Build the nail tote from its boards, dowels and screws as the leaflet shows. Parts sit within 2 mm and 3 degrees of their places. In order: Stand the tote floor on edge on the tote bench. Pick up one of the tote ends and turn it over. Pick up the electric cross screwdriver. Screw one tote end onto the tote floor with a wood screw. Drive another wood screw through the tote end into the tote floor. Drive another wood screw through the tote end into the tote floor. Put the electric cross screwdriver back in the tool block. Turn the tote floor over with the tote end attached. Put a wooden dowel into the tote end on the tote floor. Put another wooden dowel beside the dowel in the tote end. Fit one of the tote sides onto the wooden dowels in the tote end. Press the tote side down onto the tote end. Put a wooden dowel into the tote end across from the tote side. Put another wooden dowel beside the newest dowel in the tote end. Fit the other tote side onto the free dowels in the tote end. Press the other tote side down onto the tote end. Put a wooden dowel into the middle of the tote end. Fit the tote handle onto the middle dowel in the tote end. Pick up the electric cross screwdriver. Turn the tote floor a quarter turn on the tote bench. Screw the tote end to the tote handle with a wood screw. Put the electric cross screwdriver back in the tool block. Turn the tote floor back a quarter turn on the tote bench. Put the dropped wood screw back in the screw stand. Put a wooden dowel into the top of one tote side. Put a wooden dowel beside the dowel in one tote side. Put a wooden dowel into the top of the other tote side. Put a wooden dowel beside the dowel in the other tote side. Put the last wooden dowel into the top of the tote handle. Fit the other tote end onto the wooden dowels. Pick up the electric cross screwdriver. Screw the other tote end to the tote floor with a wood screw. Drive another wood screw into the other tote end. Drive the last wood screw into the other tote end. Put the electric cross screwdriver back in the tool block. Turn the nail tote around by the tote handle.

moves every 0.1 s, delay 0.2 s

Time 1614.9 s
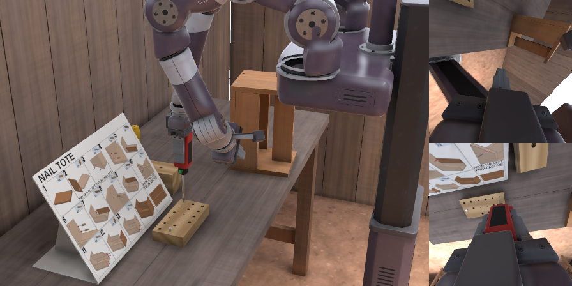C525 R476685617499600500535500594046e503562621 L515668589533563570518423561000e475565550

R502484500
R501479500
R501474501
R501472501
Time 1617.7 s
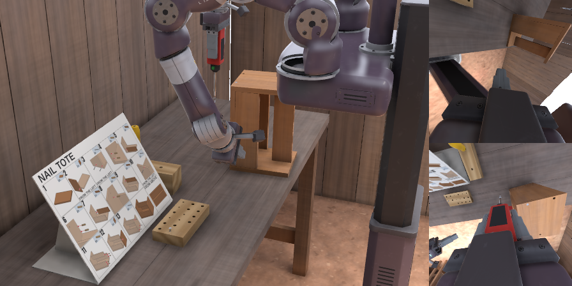C525 R499625678499600499535501594046e536510657 L515668589533563570518423561000e475565550

R522470543e521488513
R525471543
R527471542501500499500
R528473539
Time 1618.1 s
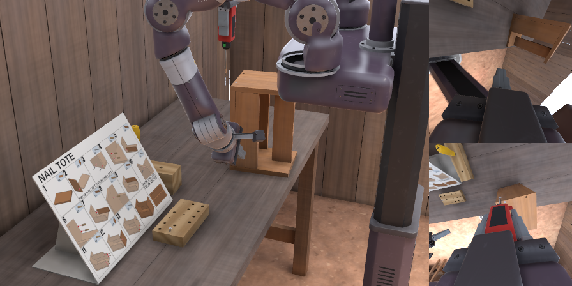C525 R508613696499600499535501594046e545505663 L515668589533563570518423561000e475565550

R528476536
R523486528
R517497519
R510508510
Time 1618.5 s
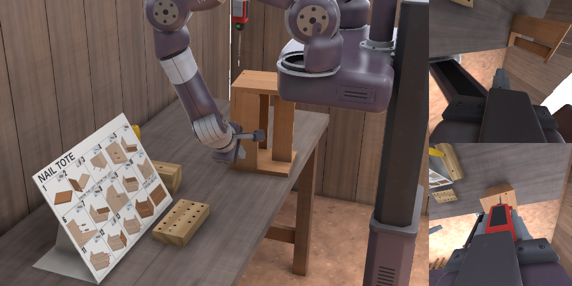C525 R518604711499600500535501594046e552503668 L515668589533563570518423561000e475565550

R503513503
R501511500
R501506498
R501502498
